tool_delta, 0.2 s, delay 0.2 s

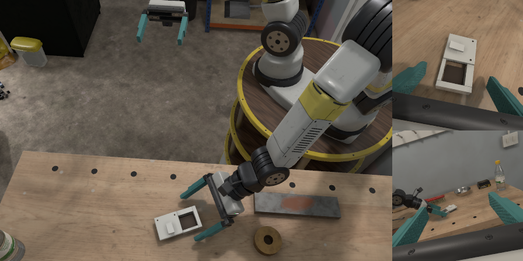R -89 598 723, -13 7 -99, -99 5 13, 110. L 15 815 265, -67 70 -23, -33 0 95, 110. Camera 846, 2 83 55, 100 -3 0

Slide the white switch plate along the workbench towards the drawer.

R500500500500500500500 L505500516500501501464
